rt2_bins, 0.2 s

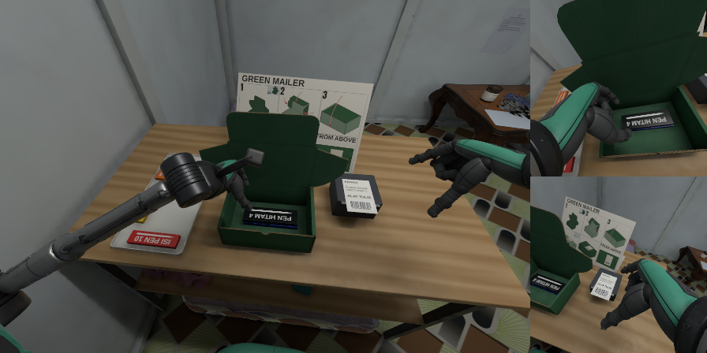R 432 -246 246, 8 42 -90, 100 0 8, 72, tips 15 -12 123, 16 106 124, 6 43 74, -10 40 66, -21 39 60. L 451 100 144, 10 -35 -93, -96 -26 0, 37, tips 15 -11 125, 15 -83 125, 7 -43 74, -10 -40 66, -21 -39 59. Base. Head 7 41. Camera 128 10 556, 68 9 -73, 12 -99 -1

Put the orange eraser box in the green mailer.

0 128 128 128 128 128 128 66 128 128 128 128 128 128 128 128 128 128 128 128 128 128 128 130 161 127 128 127 157 156 128 128 128 128 128 128 128 128 128 128 128 128 128 128 128 128 128 128 128 128
